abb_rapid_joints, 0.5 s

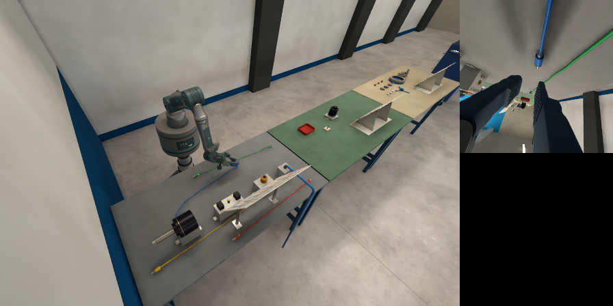R joints -5 52 108 -104 -52 25, 529 238 77, -5 77 -64, -100 -7 -1, 28. Torso joints 281. Base. Camera 1373 -310 1196, -60 36 -72, 50 87 2
MoveAbsJ [-5.4,51.9,108.0,-104.1,-52.2,24.5], vmax, fine, tool0;
g_MoveTo 27.6;
Set_torso [281.2];
Set_base [0.0,0.0,0.0];

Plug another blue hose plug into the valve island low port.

MoveAbsJ [-5.4,57.9,105.6,-101.2,-51.9,20.1], vmax, fine, tool0;
Set_base [0.1,0.0,0.0];
